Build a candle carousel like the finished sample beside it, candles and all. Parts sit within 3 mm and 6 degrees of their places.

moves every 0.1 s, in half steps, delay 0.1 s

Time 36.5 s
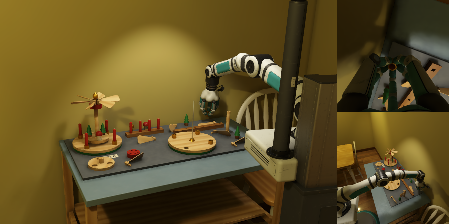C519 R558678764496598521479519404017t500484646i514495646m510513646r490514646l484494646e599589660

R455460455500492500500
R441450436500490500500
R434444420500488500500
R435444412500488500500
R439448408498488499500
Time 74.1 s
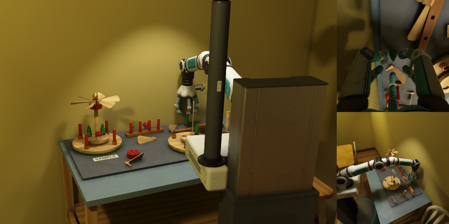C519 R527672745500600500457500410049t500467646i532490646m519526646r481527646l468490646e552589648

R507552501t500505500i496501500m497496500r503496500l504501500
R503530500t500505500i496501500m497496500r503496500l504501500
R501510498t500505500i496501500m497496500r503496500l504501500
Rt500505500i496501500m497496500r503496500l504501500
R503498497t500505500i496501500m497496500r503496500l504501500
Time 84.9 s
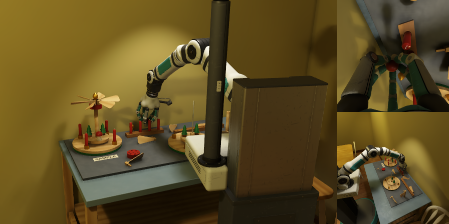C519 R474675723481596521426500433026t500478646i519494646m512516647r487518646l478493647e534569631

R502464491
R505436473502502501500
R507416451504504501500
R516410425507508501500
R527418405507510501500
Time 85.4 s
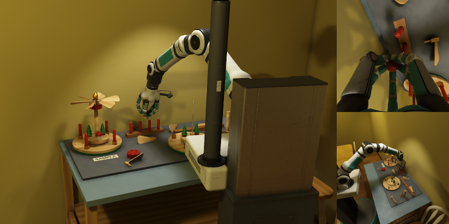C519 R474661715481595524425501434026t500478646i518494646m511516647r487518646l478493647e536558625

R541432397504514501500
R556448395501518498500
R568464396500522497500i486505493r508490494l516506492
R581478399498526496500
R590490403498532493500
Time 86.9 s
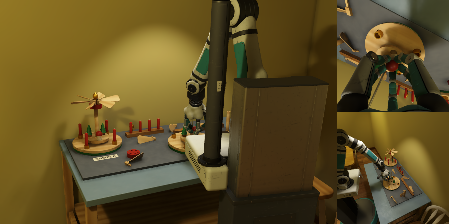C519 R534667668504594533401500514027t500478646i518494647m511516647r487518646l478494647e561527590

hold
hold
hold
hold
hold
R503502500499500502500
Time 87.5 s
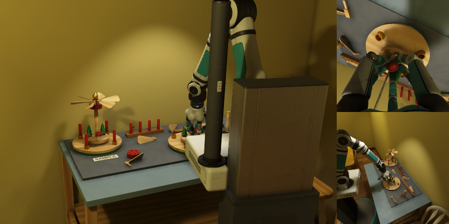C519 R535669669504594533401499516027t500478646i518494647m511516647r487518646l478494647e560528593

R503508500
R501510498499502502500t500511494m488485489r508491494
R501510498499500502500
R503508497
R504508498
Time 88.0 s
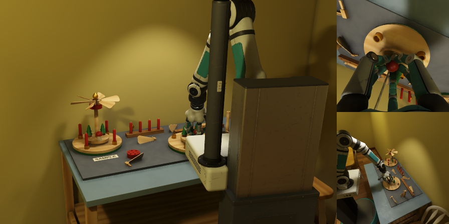C519 R534671669504595532401498516026t500479646i518494646m511516647r487518646l478494647e559529595

R501506498
R501502498
hold
hold
hold
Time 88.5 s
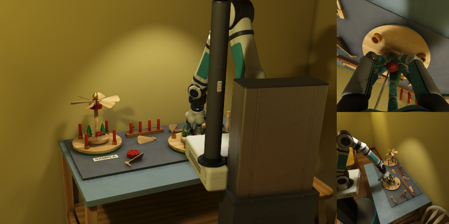C519 R534672669503595532401498516027t500479646i518494646m511516647r487518646l478494647e559530597

hold
R501500498499502502500
R501500498499504502500
R501498498500504500500
hold
R501500498500502500500
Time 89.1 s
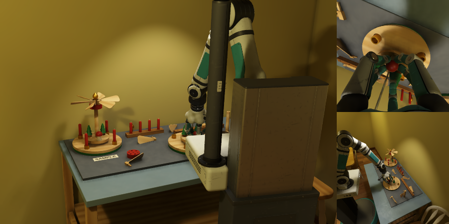C519 R534672669504595531402498518026t500479646i518494646m511516646r486518646l478494647e559530597

hold
hold
Ri487505493m489484489r508491495l517505491
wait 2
R504498498t500506498i493502497m494491495r504495498l509503496
Rt500499500i499500500m500499500r500500499l500500501
R501498498i501500500m500501500r500500499l499500500
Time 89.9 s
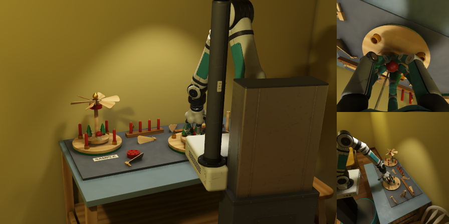C519 R534672669504595531402498519027t500479646i518494647m511516647r486519647l478494647e558530597

R501498498r500501500
Rt500500499i501500499m500501499r500501500l500500499
Rt500499500m501501500r499501500l499500500
Rt500495500i505498500m503504500r497504500l495498500
R501496498t500494501i507497500m505506500r497504500
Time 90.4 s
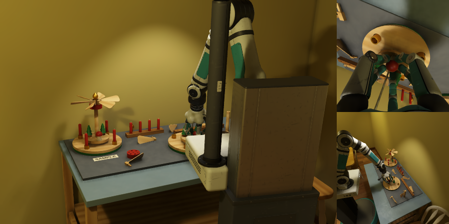C519 R534672669504595531402498519031t500476646i520494647m512518647r485520647l475493647e559530597

R503490497r498503500
R501480493502500501500t500498500m503503500r500501500l499499500
R494464476500500503500l501499500
R481452463499500504500i501500500
R456448469499502507500
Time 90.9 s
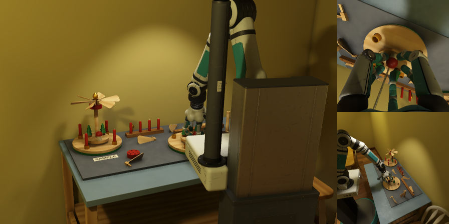C519 R533668667503595531402497519042t500471646i527491647m517524647r483524647l471491647e560528592

R432454485498504509500
R410464514494508508500
R397476542491510505500
R392490556486512504500
R392500558486512504500
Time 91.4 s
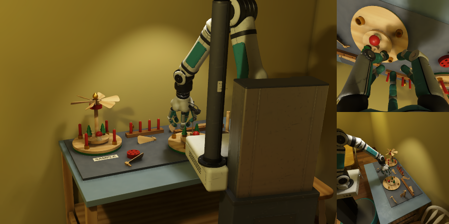C519 R513657667500596528403492525042t500471646i527491647m517524647r483524646l472491647e557527589

R392506561486512504500
R392508561485510503500
R395508564485508503500
R398506566487506503500
R407506566489506504500
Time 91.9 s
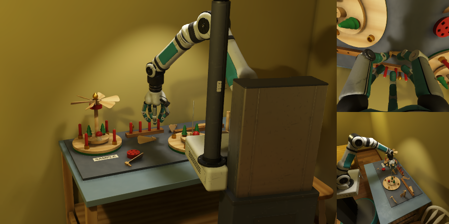C519 R484659683500599513407496535042t500471646i527491647m517524647r483524646l472491647e539543608

R414506564490504502500
R424508557492504501500
R434510549493502502500
R447508539493502502500
R464506525
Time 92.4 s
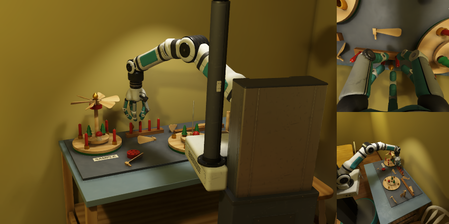C519 R461663699500600503408499540042t500471646i527491647m517524647r483524646l472491647e524568624

R481504513499500502500
hold
hold
R501496498
hold
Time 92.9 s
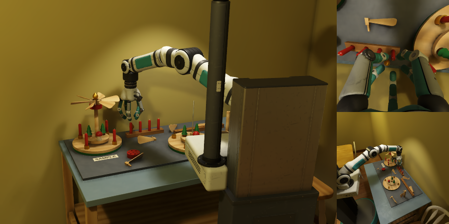C519 R456664703500600500408500540042t500471646i527491647m517524647r483524646l472491647e521578627

hold
hold
R504504498t500503500i497501500m498497500r501497500l504502500
R504512498t500504500i495502500m497496500r502496500l505502500
R501526498t500504500m497495500r503496500l505502500
R501534498t500504500i495502500m497495500r503496500l506502500
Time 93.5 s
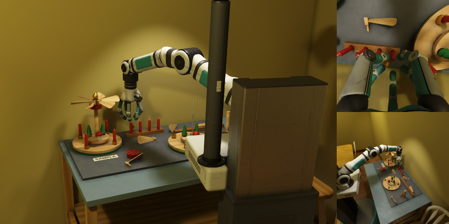C519 R456666703500600500408500540038t500473646i526492647m516522647r484522647l475492647e521578627

R501536498t500504500i495501500m497495500r503496500l506502500
R501530498499502502500t500504500i495501500m497495500r503496500l506502500
R503522497t500504501i495502500m496495500r503496500l506502500
R504510498500500500500t500504501i495502500m496495500r503496500l506502500
Rt500505500i495502500m496495499r503496500l506502499
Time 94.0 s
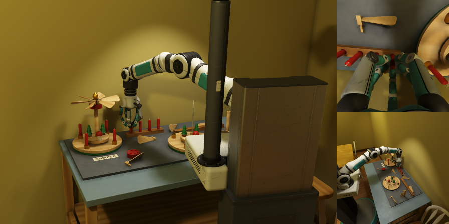C519 R455675703499600500409500541024t500479647i519494647m511515647r488516647l483494647e520583629

R501498498t500506499i494502499m496495499r503496499l506502499
Rt500506499i494502499m496495499r503495499l506502499
Rt500505500i494502500m499499500r503496500l501500500
Rt500501500i500500499r503496500
Rt500501499i497501498m498497498r501499499l504501498
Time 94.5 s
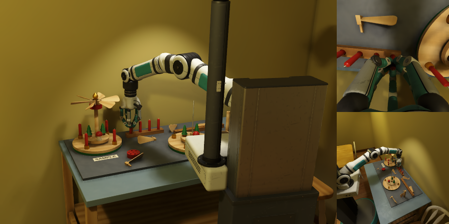C519 R455675703500600500409500540011t500486647i513496648m508511648r492511647l488496648e520583629

Rt500505497i492502495m494491495r504495496l511503495
Rt500510495i485504492m491487492r507491492l516505491
R503490497t500511494i483505490m490486490r509488491l518506489
R503480497m490486490
R501468498r508489492
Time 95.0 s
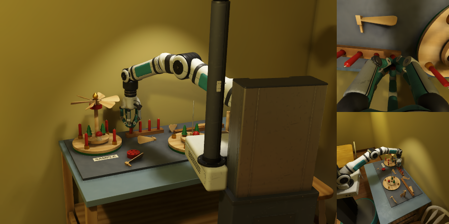C519 R455675703500600500409500540009t500487646i512496647m507510647r493510646l489496647e520583629

R503462500
R503464500
R504474498
hold
hold
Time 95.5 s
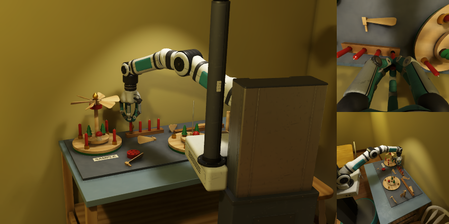C519 R455667703500600500409500540008t500487646i512496647m507510647r493510646l489496647e520580628

hold
hold
hold
R518494494
R537492489498500499500
R568490481498502499500
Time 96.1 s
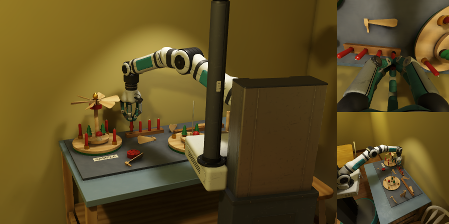C519 R458666703500600500409500540008t500487646i512496647m507510647r493510646l489496647e521578628

R591490474498504499500
R608486470
R612486465500504500500
R614484462
R613482461501504498500
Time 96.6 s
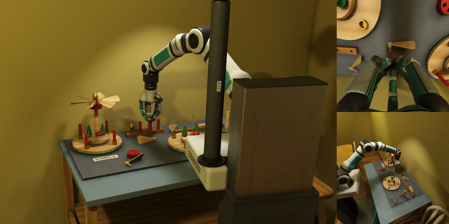C519 R483664695500600499410500543008t500487646i512496647m507510647r493510646l489496647e534556622

R609488463503504500500
R599498465
R576504474501502498500
R548504483
R523502491
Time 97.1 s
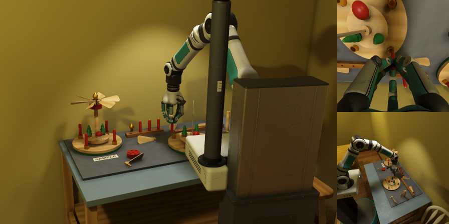C519 R508663687500600501411499546008t500487646i512496647m507510647r493509646l489496647e548542613

hold
hold
hold
hold
R503500500
R503506500
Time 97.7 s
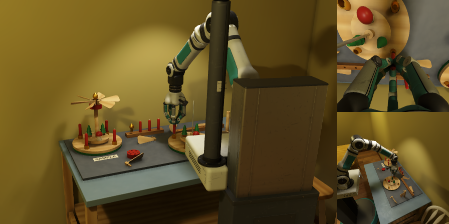C519 R509663686500600501411500546008t500487646i512496647m507510647r493510646l489496647e549541612

R503510500
R503510500
R503508500
R503508500
R503510500
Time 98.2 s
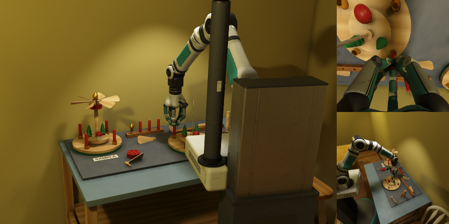C519 R509666687500600501411500546008t500487646i512496647m507510647r493510646l489496647e548542614

R501510498
R501508498t500511494m491486490r507490493l517504490
R503508497
R504508498
R503504500
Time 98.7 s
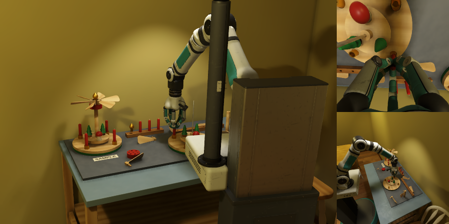C519 R510669686500600501411500546008t500487646i512496647m507510647r493509646l489496647e547543615

R501500498
R501498498
hold
hold
Rt500506497i491502495m495492495r504494496l510503495
R501496498t500501500i499500500m499499500r500499500l501500500
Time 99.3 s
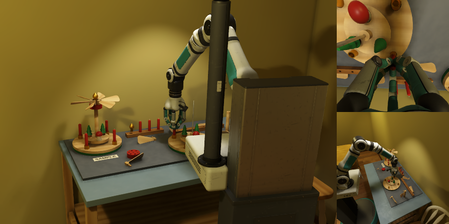C519 R509670687500600501411500546008t500487646i512496647m507510647r493509646l489496647e547543615

Rt500499500i501500500m500501500r500501500l499500500
Rm500501500r500501500
Rt500499499i501500499m501500499r500501499l500500499
R503496500m501501499r499501499l499500499
R503490500t500495499i504498499m503503499r497503499l496498499
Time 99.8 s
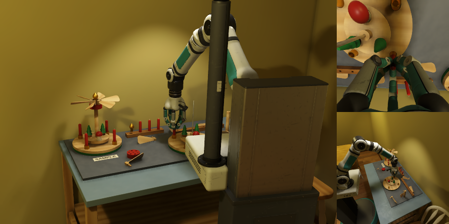C519 R509669687500600501411500546012t500485647i514496647m508512647r492511646l487496648e547543615

R500480500t500492500i508497499m506508499r495507500l490496499
R491464505498500499500t500490500i510496500m507509500r493509501l488496499
R476452514496500499500t500491500i509497500m506508500r494509501l490497500
R445460529494498498500t500495500i506498501
R416478545493496496500
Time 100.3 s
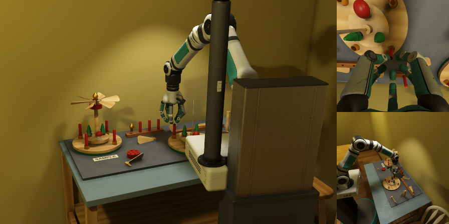C519 R505661689501600499411501545035t500474646i524492646m515520646r485520646l476492646e547542614

R396498554494494498500
R390508557
R391514553503496503500
R398514548506496505500
R422512534508496506500
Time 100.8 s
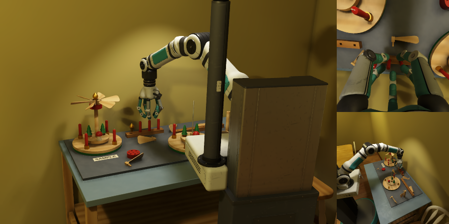C519 R477662704503600497409504541038t500473646i526492647m516522646r484522646l474491647e532562626

R451508522
R478502511503500505500
hold
R501496498
hold
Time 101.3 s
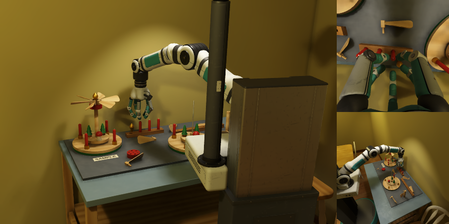C519 R467664708500600500409500541038t500473646i526492647m516522646r484522646l474491647e526574629

R501498498
hold
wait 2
R503508500t500503500i497501500m498498500r501498500l503501500
R503522500501500498500t500504500i495502500m497497500r502497500l505502500
R501536498t500504500m497497500r502497500
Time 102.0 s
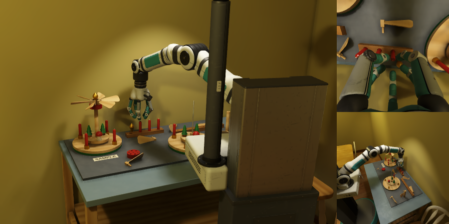C519 R467666708500600500409500541036t500474646i525492647m515521646r484522646l475492647e526574630

R500542497t500504500i495502500m497496500r502497500l505502500
R501536498t500504500i495501500m498496500r502497500l505502500
R503522500t500504500i495501500m498496500r502497500l505502500
R504508498502498501500t500504500i495502500m497496500r503496500l505502500
Rt500504500i495502500m497496500l505502500
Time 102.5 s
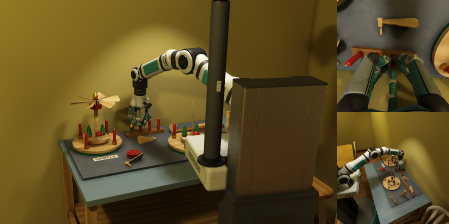C519 R467675709500600500408500540025t500480646i518494647m512516647r487518646l482494647e525578631

R501496498500500500500t500504500i494502500m497496500r503496500l505501500
R501496498t500504500i494502499m497496500r503496500l506502499
Rt500504500i494502499m497496500r503496500l506502499
Rt500504500i499500499m497496500r503496500l501500499
Rt500504500i499500499m500500499r503496500l501500499
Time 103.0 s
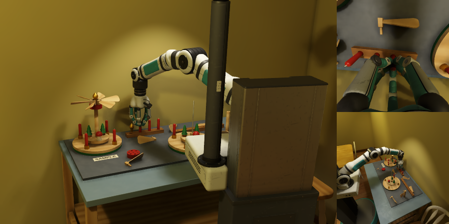C519 R467675708500600500408500540013t500486646i512496648m508512647r491512647l487496648e525578631

Rt500500499i497501498m498498498r501499499l503501498
R501492498t500504497i490503495m495493495r504495496l510503495
R501482498t500508495i485505492m491488492r507490492l515505492
R501468498t500511494i483506490m490486490r509487490l517506490
R504460498r509488491
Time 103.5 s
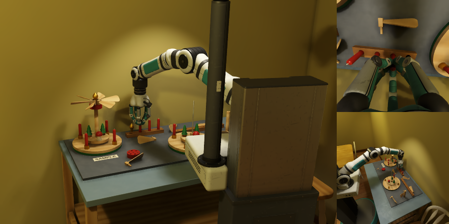C519 R467673708500600500408500540009t500488646i511496647m508510646r492511646l488496647e525578631

R504464498t500509495i484505490
R503476497
R501488498
Rr508488492
hold
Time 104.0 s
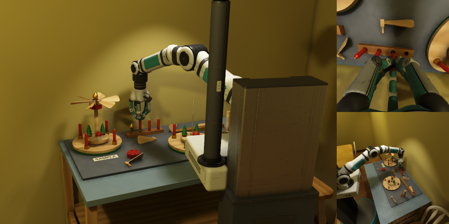C519 R467667708500600500408500540009t500488646i511497647m508510646r492511646l488496647e526575630

hold
hold
R519490495498500499500
R542482493495500496500
R573476490491500495500
R600476486488502493500
